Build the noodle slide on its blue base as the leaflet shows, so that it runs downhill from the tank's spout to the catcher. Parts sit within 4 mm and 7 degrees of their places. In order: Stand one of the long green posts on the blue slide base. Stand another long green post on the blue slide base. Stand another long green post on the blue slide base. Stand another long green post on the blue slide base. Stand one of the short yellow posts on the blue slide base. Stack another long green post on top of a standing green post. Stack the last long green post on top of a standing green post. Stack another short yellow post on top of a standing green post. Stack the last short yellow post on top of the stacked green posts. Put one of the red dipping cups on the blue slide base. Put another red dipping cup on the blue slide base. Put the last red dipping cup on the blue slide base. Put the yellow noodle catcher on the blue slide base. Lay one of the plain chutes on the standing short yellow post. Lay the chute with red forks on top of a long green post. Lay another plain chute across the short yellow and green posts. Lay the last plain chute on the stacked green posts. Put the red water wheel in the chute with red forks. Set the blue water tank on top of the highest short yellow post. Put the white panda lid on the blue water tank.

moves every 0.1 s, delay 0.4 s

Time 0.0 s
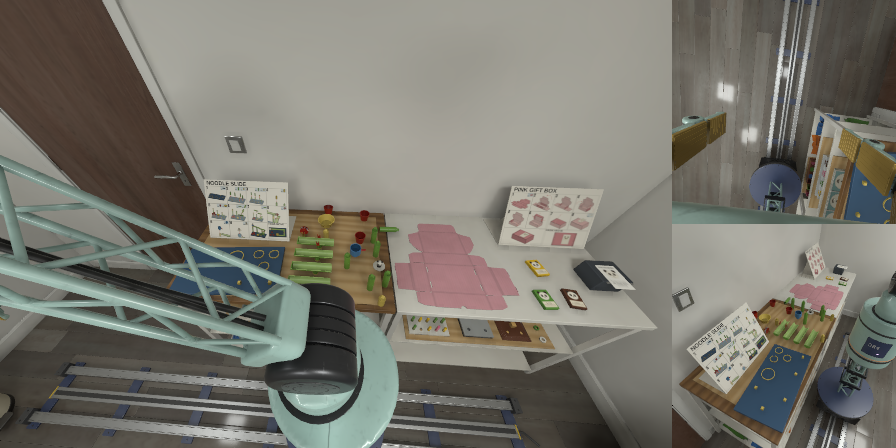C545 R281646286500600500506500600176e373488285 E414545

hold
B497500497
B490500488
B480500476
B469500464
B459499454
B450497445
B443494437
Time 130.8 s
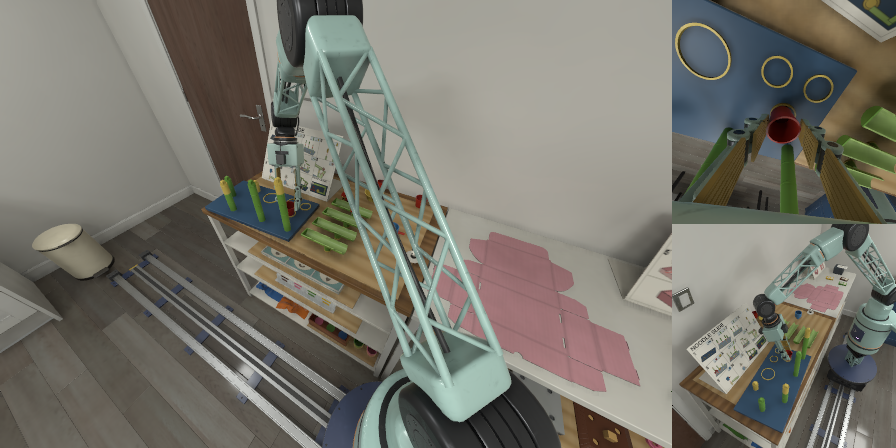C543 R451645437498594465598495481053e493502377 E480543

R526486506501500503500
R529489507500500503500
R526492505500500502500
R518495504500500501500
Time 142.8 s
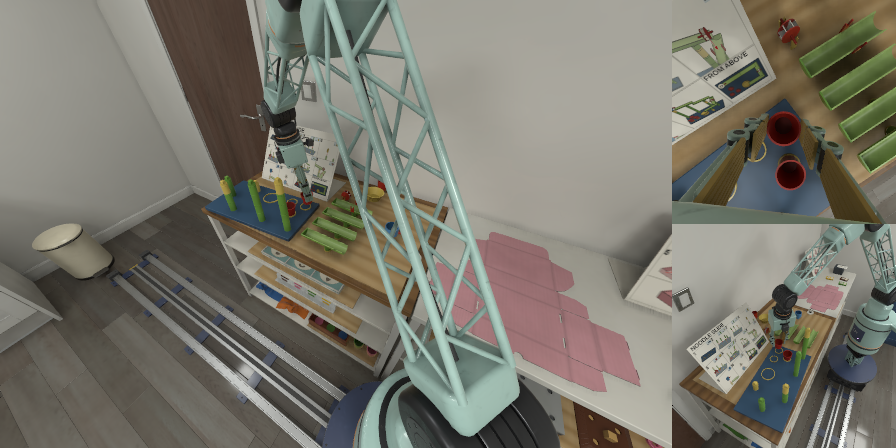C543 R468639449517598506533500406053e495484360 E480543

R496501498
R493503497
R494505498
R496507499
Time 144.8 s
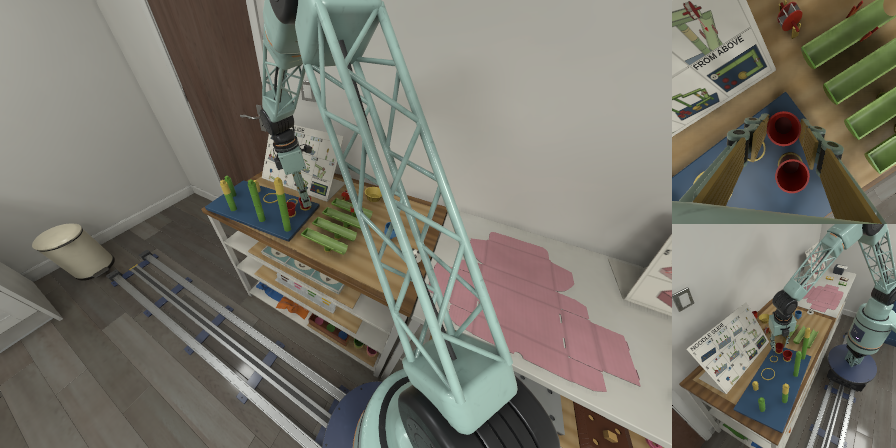C543 R466645448517598505533499406058e493487363 E480543

R500490500
R501480500500499500500
R503471500500497500500
R512465501501495500506
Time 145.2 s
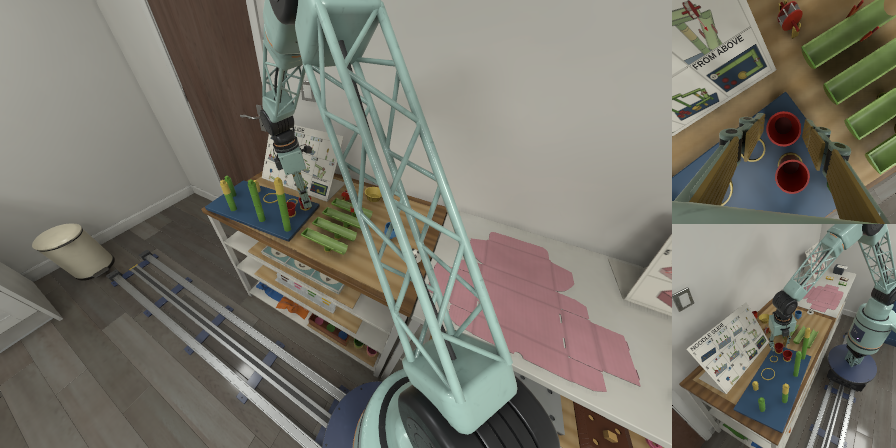C543 R466645448517598505533499406068e493487363 E480543

R525463504501492500500
R539469508500491500500
R548480511500491500500
R553491513500491499500
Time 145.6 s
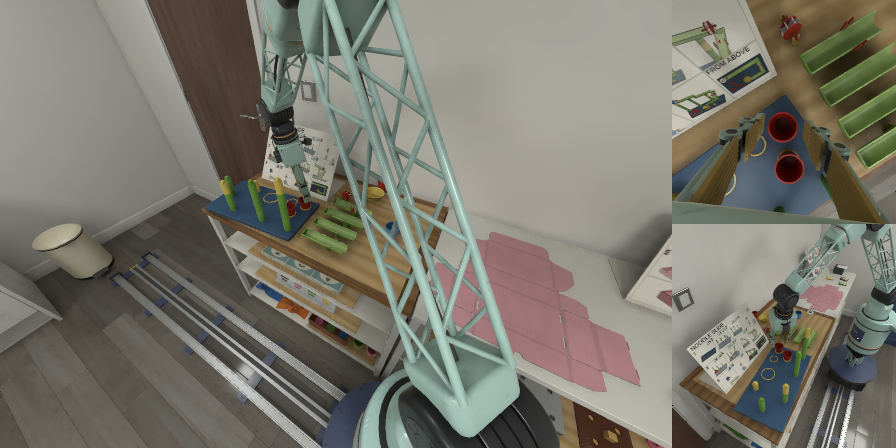C543 R467638448517598506535499406068e495483359 E480543

R553497514500490499500
R553503516501490498500
R553506518501490498500
R552506520501491498500
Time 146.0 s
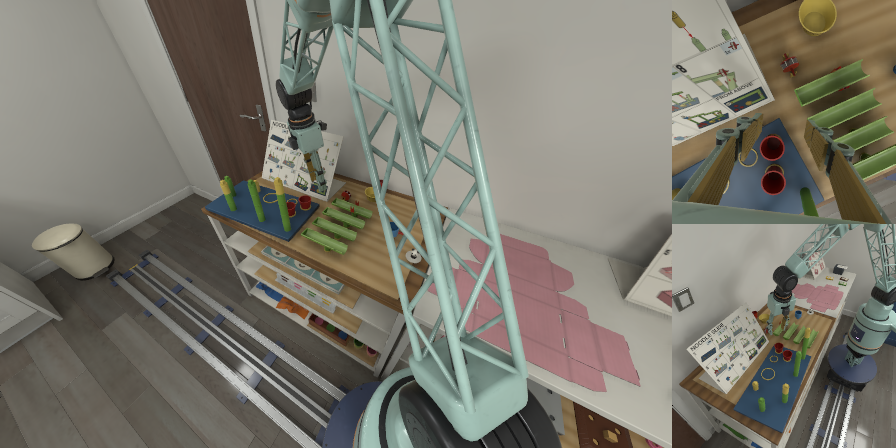C543 R484625451515598509548501412074e506474354 E480543

R551506523501491498500
R549506525502490498500
R548507527502490498500
R547508529502491498500
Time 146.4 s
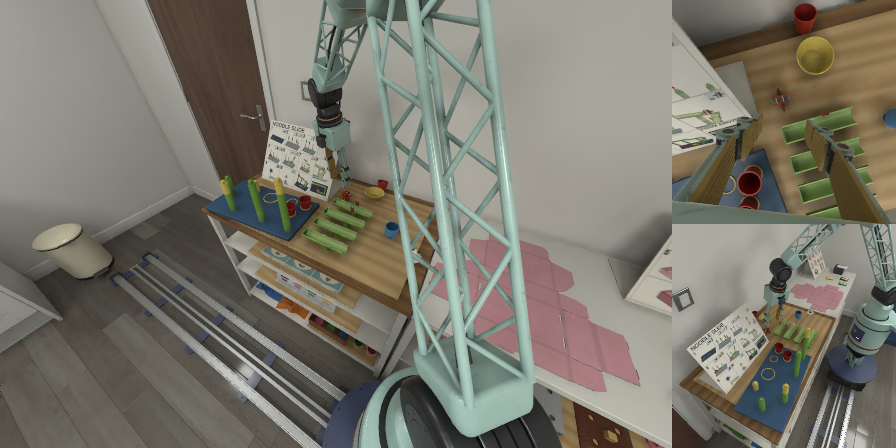C543 R506625459514598512560501420074e518473356 E480543

R546507532502491498500
R545506534503490498500
R544507534503490498500
R541508533502491497500
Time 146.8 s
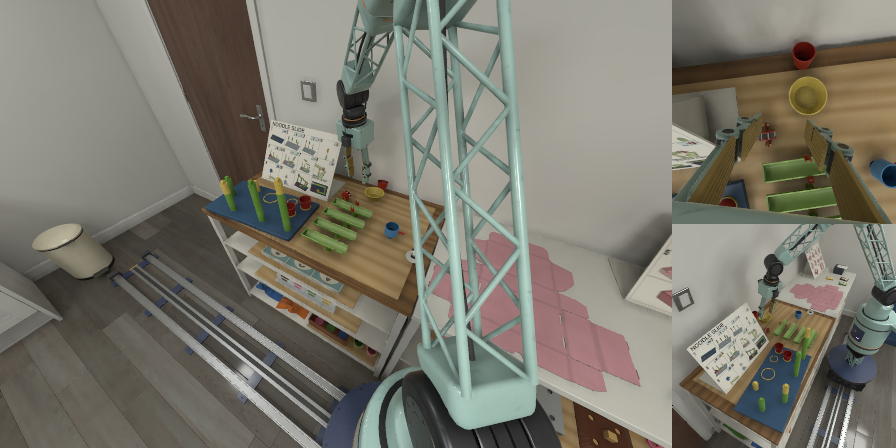C543 R527628469513598515571501430074e529475361 E480543

R538510531502492497500
R531514526503493498500
R523517518503494498500
R513517511502496498500
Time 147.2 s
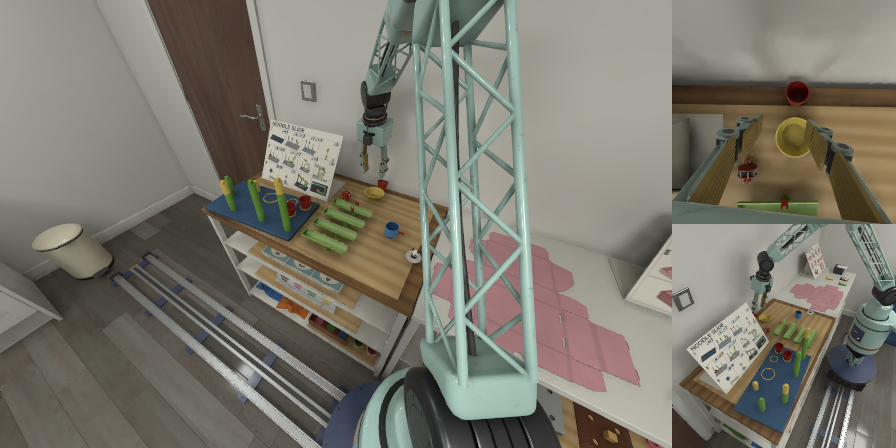C543 R546631483512598518581501441074e539481369 E480543

R505516506502497498500
R502511503
hold
hold
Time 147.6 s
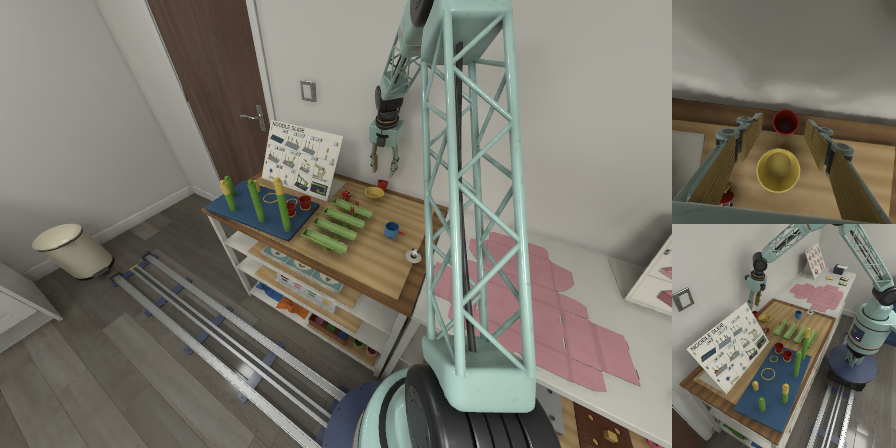C543 R558637493512597520586500449074e547488377 E480543

hold
hold
R501507499502500500500
R501515498503500499500
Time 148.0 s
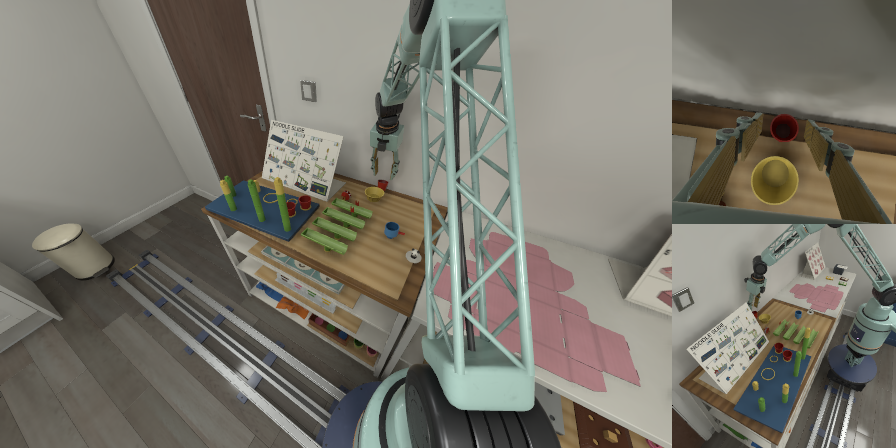C543 R559640494512597522587500451074e547491379 E480543

R501521498503500499500
R500522499
R501518500
R500513500
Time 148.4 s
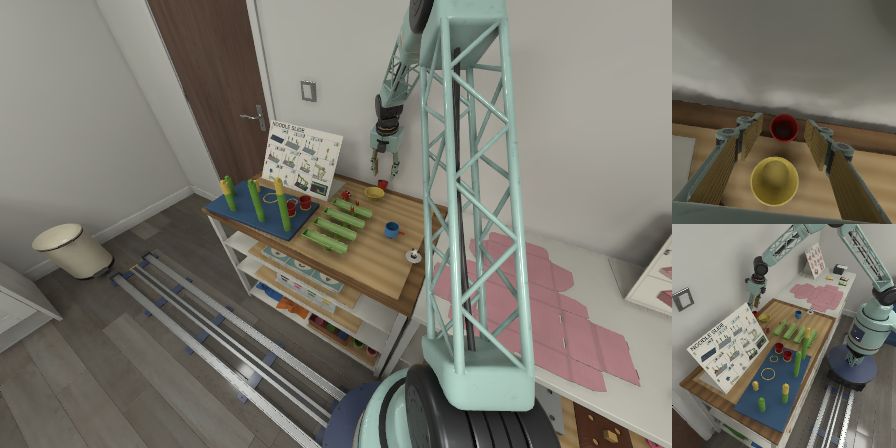C543 R559641494513597523587500451074e547490379 E480543

R500506500
hold
hold
R500499500500500500477
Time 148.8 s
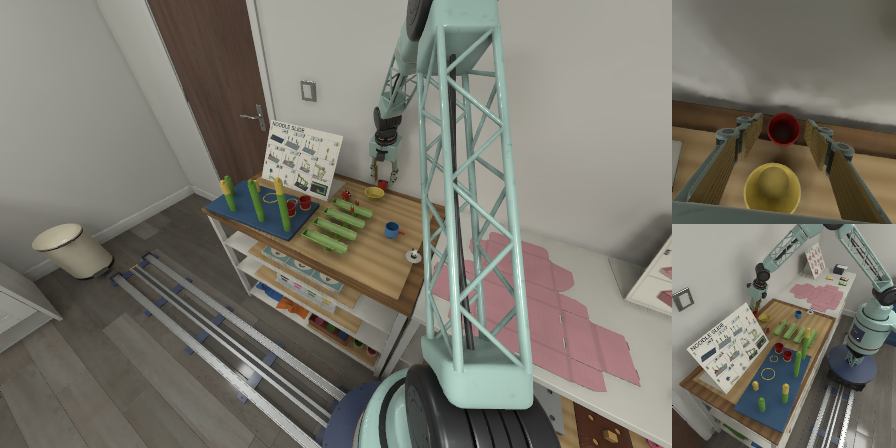C543 R560651493513596525587501451074e547493381 E480543

hold
hold
hold
hold
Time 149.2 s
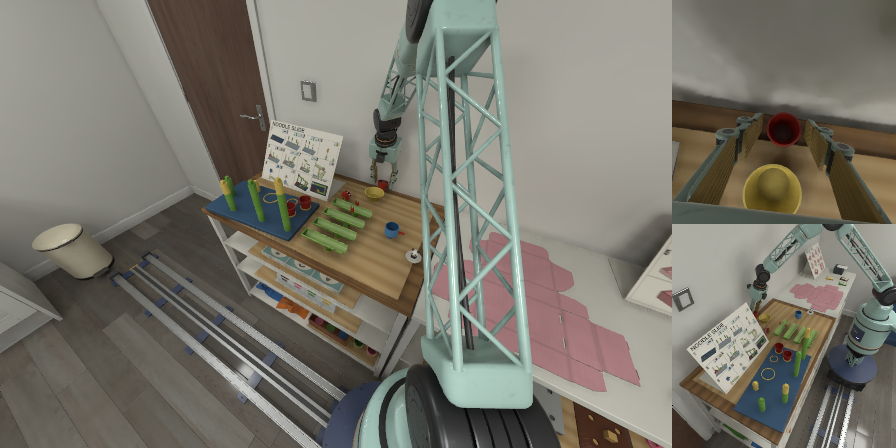C543 R559651493513596525587501451074e547494382 E480543

hold
R500499500500500500496
R500495500
R499488499500499500500
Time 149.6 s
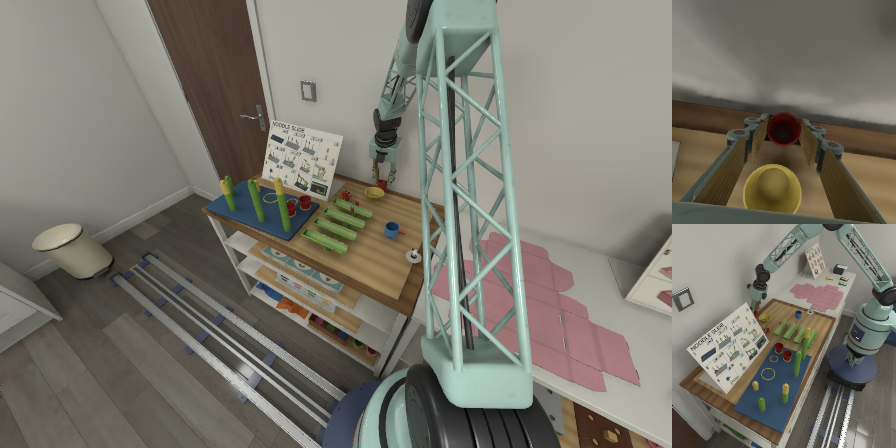C543 R559651493514596525587501451053e547494382 E480543

R497479496501496500500
R493473492501493499500
R484469484501490499500
R474470476501488499500
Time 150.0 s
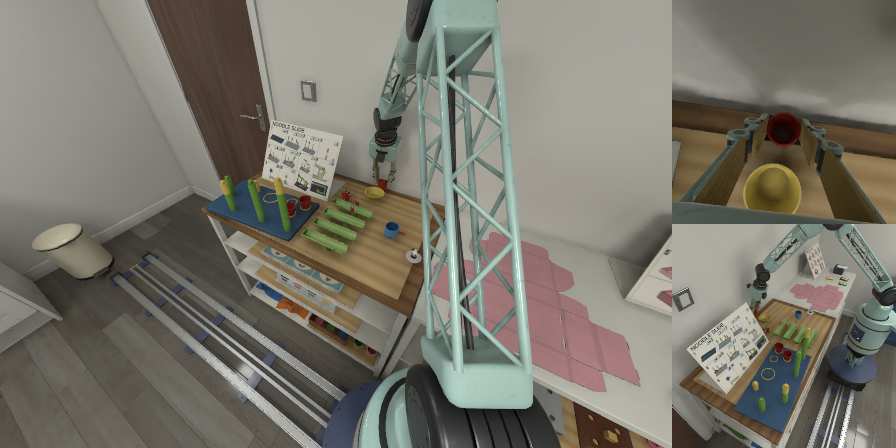C543 R559650493514596525587501451053e547494381 E480543

R466474470502486499500
R462481467501486500500
R460487466500486500500
R458489466500486500500
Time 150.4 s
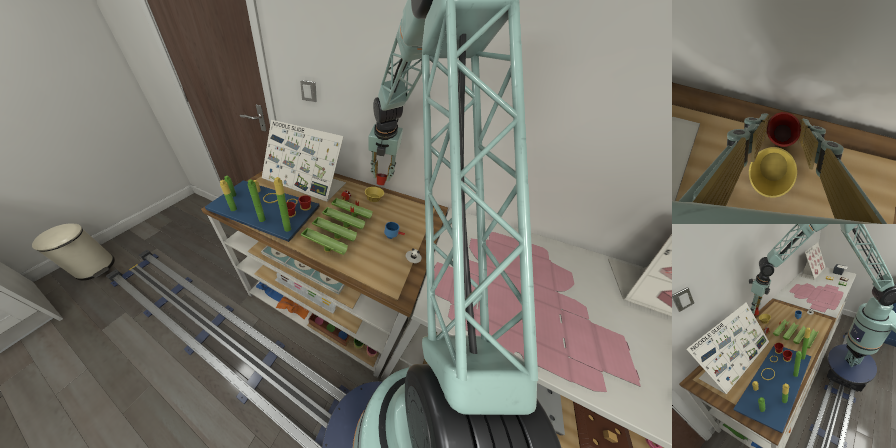C543 R555639488512595529592501462053e546485374 E480543

R457490467501486501500
R456490469501485501500
R454490473501485501500
R451491476501485501500
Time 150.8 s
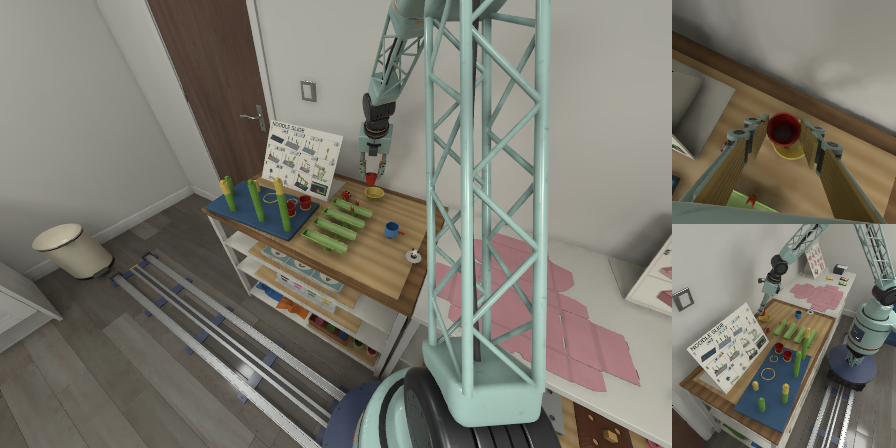C543 R539631474507594535598500482053e540473360 E480543

R450490479501484501500
R448490483501484502500
R447490487501484502500
R446492492501485502500
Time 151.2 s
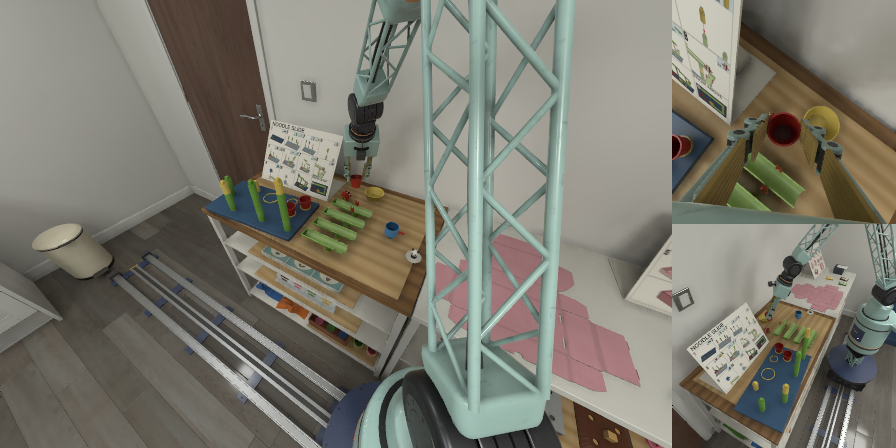C543 R520626462500592539600499502053e533465348 E480543

R444493495502485502500
R443495498502484502500
R443499501502484503500
R444503503502485503500
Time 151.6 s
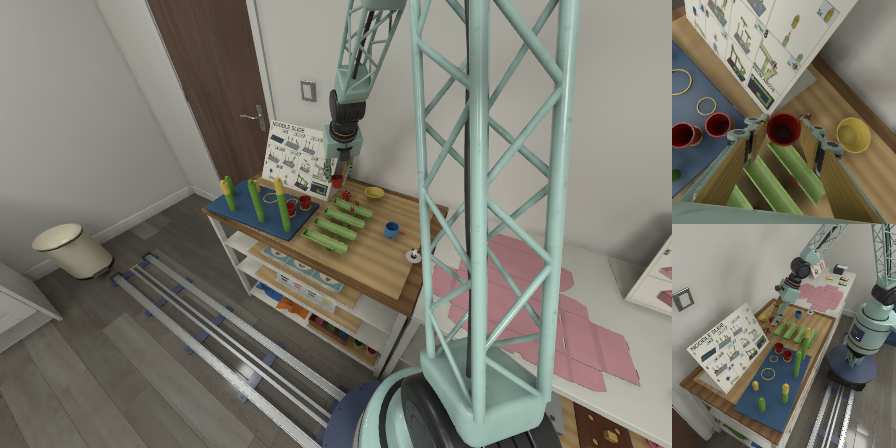C543 R501622456492591541598499522053e527461341 E480543

R445510505502485503500
R448517506502485503500
R456525507502486504500
R466529507502488504500
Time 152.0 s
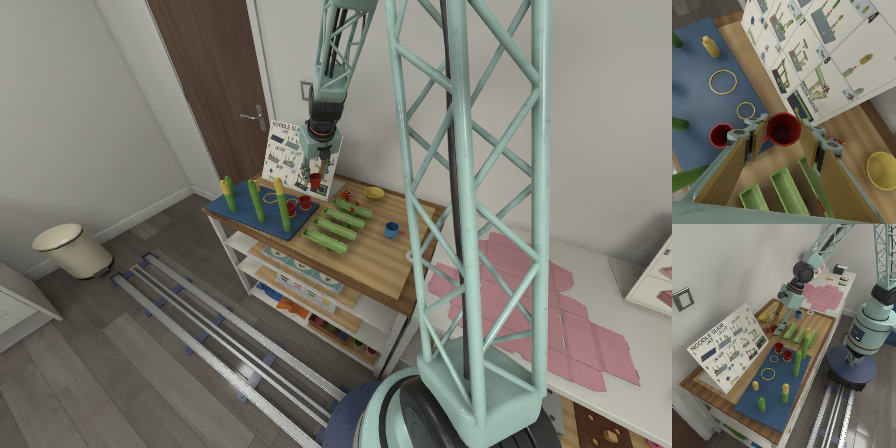C543 R475620454481590540589498545053e519462340 E480543

R478529508502490504500
R487525507501491503500
R494519505501494502500
R497513503501496501500
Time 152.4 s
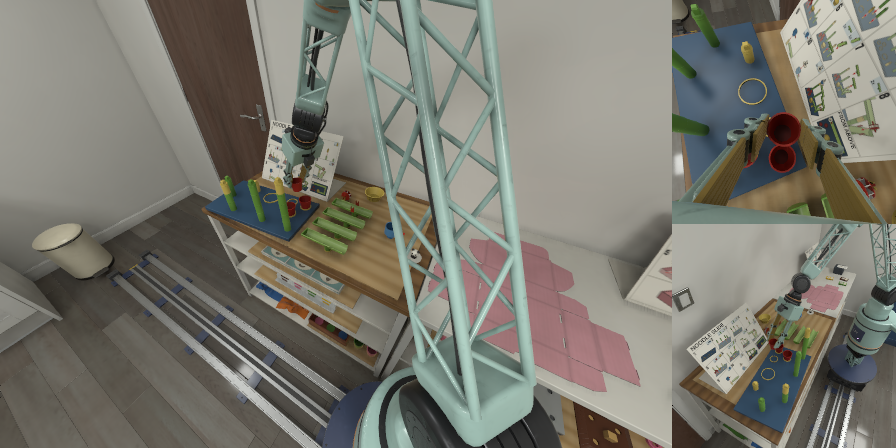C543 R456629456472588538579499562053e511468347 E480543

R499507502
hold
R500500500
hold
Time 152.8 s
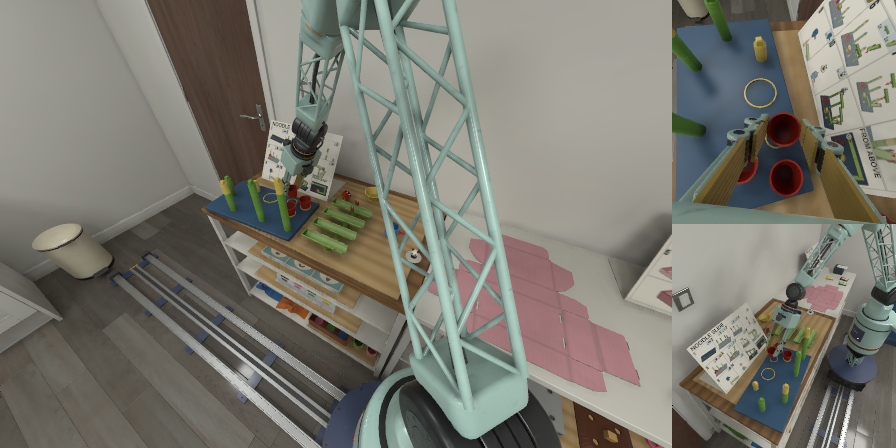C543 R451638458466587535572500570053e508475355 E480543

hold
R499501496500500501500
R498502492499500501500
R498504492
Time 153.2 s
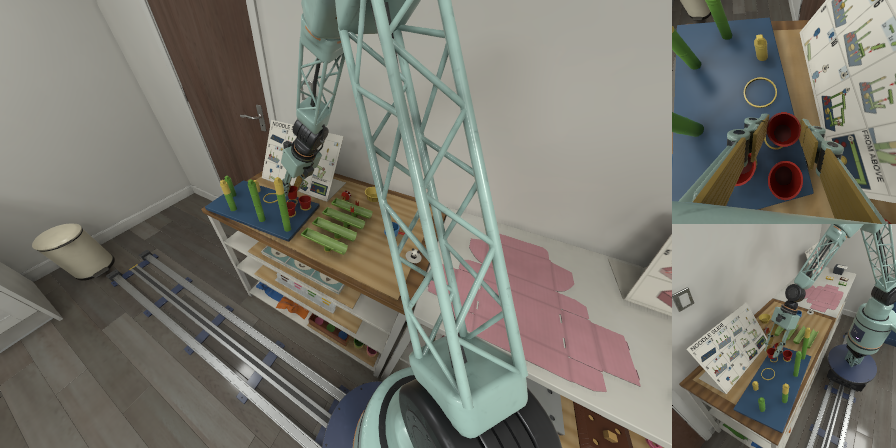C543 R451639458465587536571500571053e508476357 E480543

R499507494
R500507497
R500505499
R500506499
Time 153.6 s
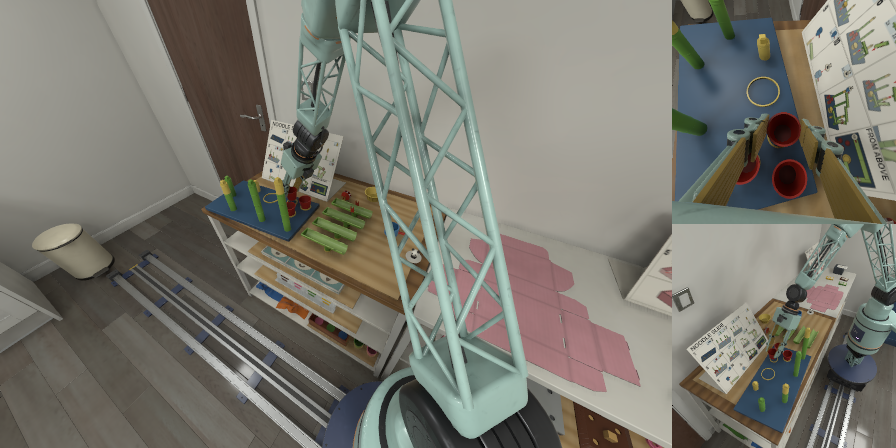C543 R450640457464586536571500570053e508476356 E480543

R500507500
R500507500
R500505500
R500503500
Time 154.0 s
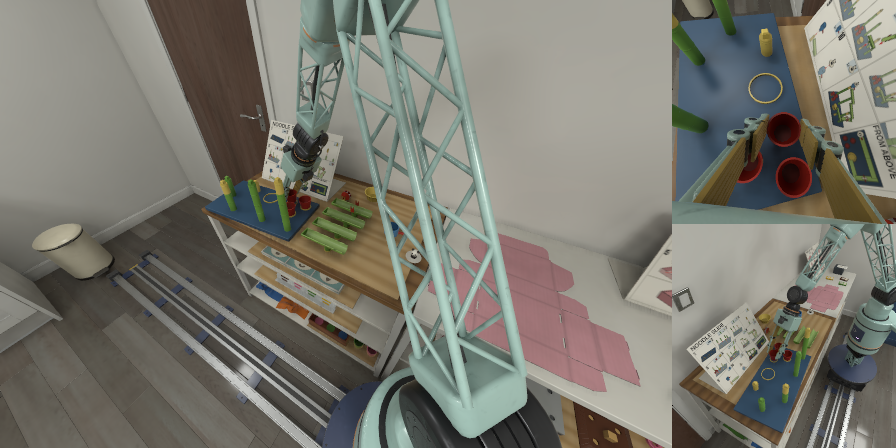C543 R450642455464587535571501570053e507477357 E480543

hold
hold
R500501500500500500515
hold
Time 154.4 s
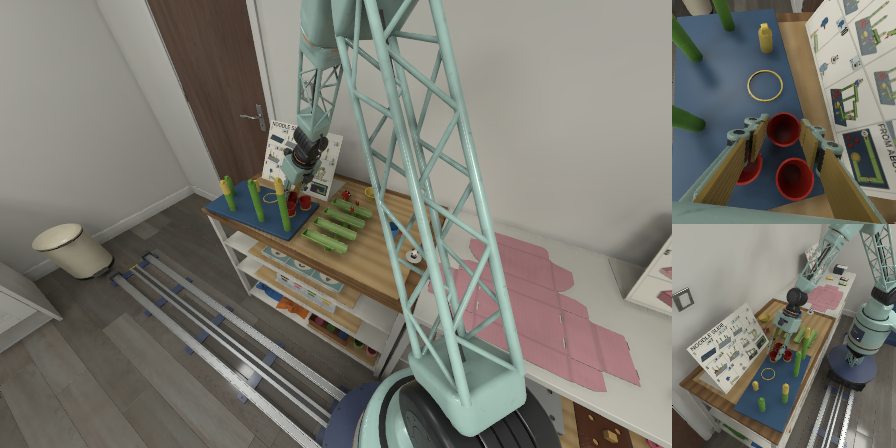C543 R450645455464587535571501570053e507478359 E480543

hold
hold
R500498500
R500492500
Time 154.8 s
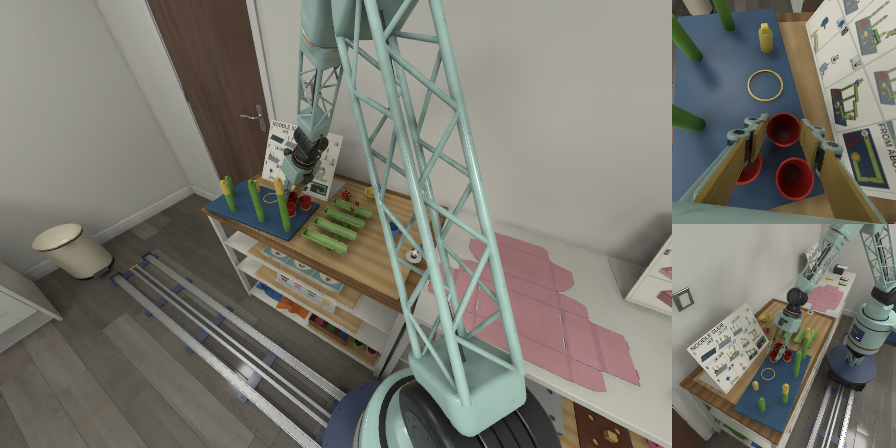C543 R450645455464587535571501571055e507478359 E480543

R500485500
R501478499499500500500
R503473499498499499540
R516472498497499497540
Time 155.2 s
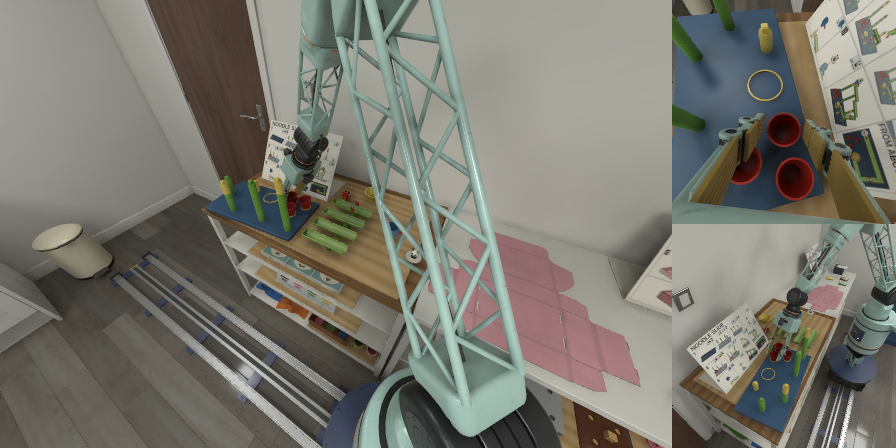C543 R450645455464587535571501571069e507478359 E480543

R533475497496499495540
R547482497496499494530
R555492497495499494500
R558501498494499493500
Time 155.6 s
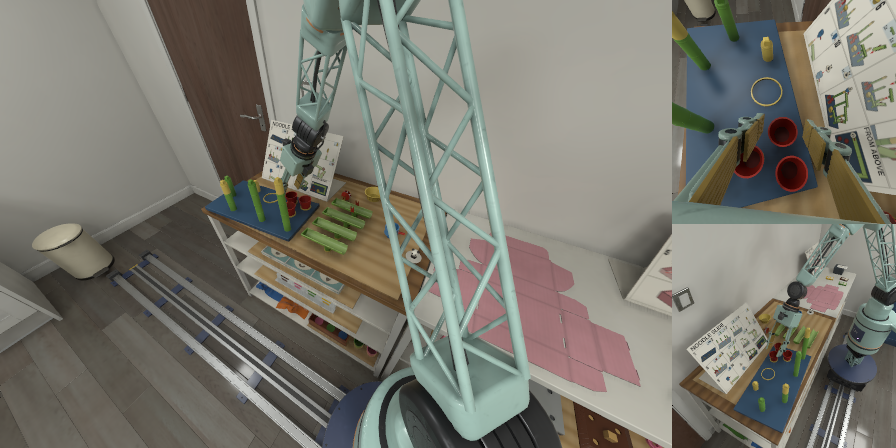C543 R451636455464587534571501571069e509474354 E480543

R559506499494499493500
R558507500494499492500
R558509503494500492500
R557509507494500492500
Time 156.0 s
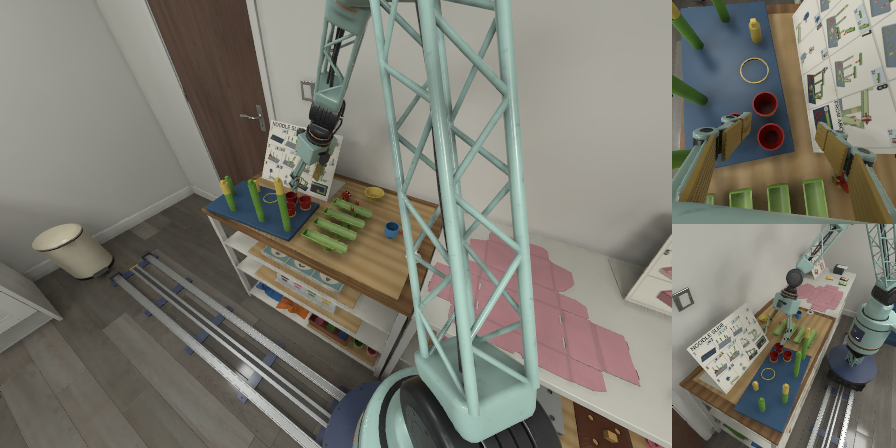C543 R471629454471592528569500572110e518468349 E480543

R557508510494499492500
R556508513494499492500
R555507517494499492500
R554508520495499492500
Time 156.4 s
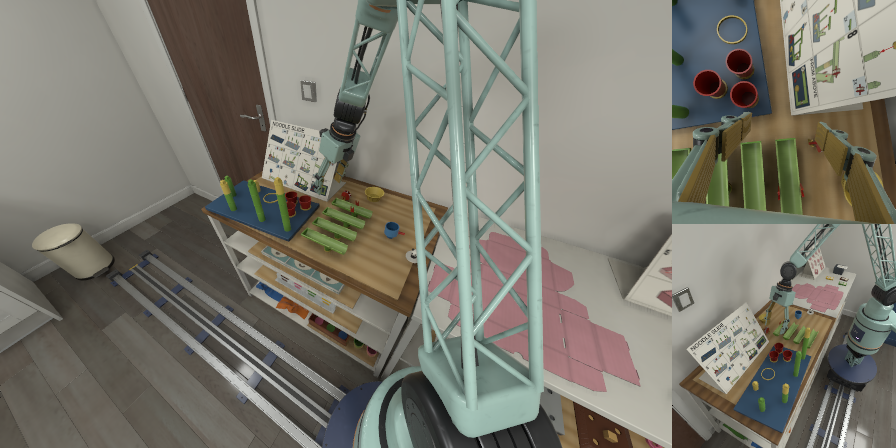C543 R495631454479596520568499573110e527469352 E480543

R554508521495499492500
R551509520495499493500
R547511520496499493500
R539514517497500494500
